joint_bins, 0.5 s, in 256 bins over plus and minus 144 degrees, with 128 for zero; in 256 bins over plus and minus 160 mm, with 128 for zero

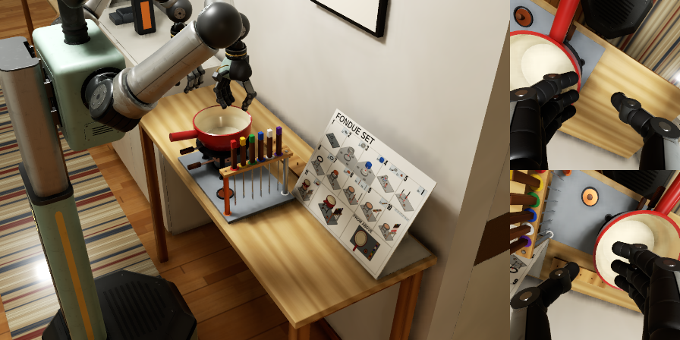R joints 140 33 -119 119 -72 37 53, 437 -164 290, -3 -2 -100, -48 88 0, 37, tips 0 -28 145, 23 28 146, 0 27 147, -23 31 146. L joints 131 21 -98 125 -70 36 136, 353 29 289, -3 -3 -100, -45 89 -1, 38, tips 0 28 145, 23 -28 147, 0 -27 147, -23 -31 146. Torso joints 721. Base. Camera -234 -1506 1135, 39 71 -59, 88 -48 -1

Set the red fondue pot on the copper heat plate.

128 128 128 128 128 128 128 76 128 128 128 128 128 128 128 128 128 128 125 128 128 128 128 128 128 128 128 77 128 128 128 128 128 128 128 128 128 128 130 128 128 128 128 128
